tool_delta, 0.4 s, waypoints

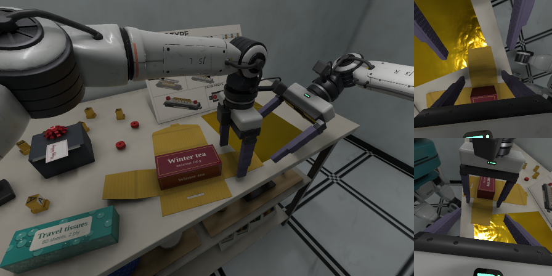R 149 328 374, -73 64 -23, -30 0 95, 128. L 69 364 347, 0 100 0, 30 0 -95, 110. Base. Camera 396, 0 65 76, 100 0 0

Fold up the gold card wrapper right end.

R500500500 L501500520 B500500500
